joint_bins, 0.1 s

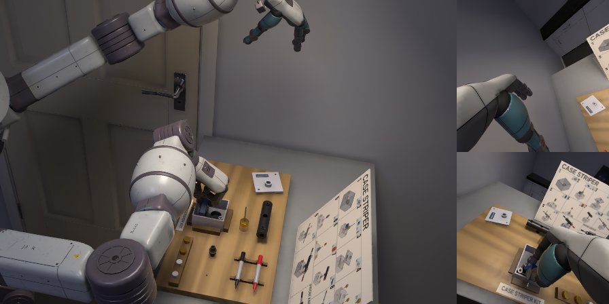R joints 137 32 -94 110 71 -88 105, 740 -3 89, -10 19 -98, 90 -41 -17, 2, tips 22 43 153, 24 74 155, 9 56 79. L joints 150 12 -67 37 53 -105 9, 940 195 477, -16 34 -93, -99 -4 16, 119, tips 21 14 152, 30 -130 154, 6 -130 154. Torso joints 293. Base. Camera 548 -1090 1157, 17 76 -63, 98 -17 6

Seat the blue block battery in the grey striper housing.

128 128 128 128 128 128 128 0 128 128 128 128 128 128 128 128 128 128 128 128 128 128 128 128 255 128 128 128 128 128 128 128 128 128 128 128 128 128
